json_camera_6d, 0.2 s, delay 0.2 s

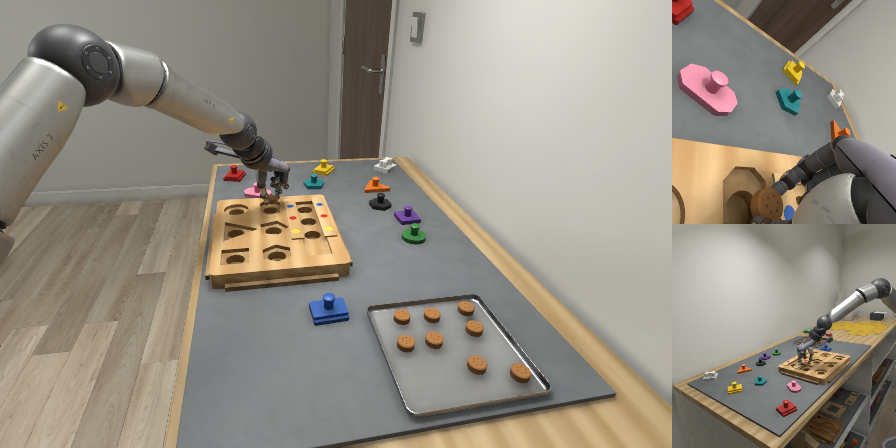R -143 -61 898, -3 87 49, 56 -39 73, 12, tips 13 21 104, 13 55 106, 5 38 54, -8 35 48. Base. Camera 1250, 3 -88 -48
{"arm": {"position": [-0.143, -0.061, 0.898], "rotation": [-0.830, -0.293, 0.475, 0.557, -0.390, 0.734], "gripper": 0.012, "thumb": [0.013, 0.021, 0.104], "index": [0.013, 0.055, 0.106], "middle": [0.005, 0.038, 0.054], "ring": [-0.008, 0.035, 0.048]}, "base": [0.000, 0.000, 0.000]}

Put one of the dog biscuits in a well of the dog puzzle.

{"arm": {"position": [-0.148, -0.049, 0.904], "rotation": [-0.825, -0.297, 0.480, 0.564, -0.386, 0.730], "gripper": 0.000, "thumb": [0.014, 0.029, 0.103], "index": [0.014, 0.047, 0.104], "middle": [0.005, 0.037, 0.054], "ring": [-0.008, 0.035, 0.049]}, "base": [0.000, 0.000, 0.000]}
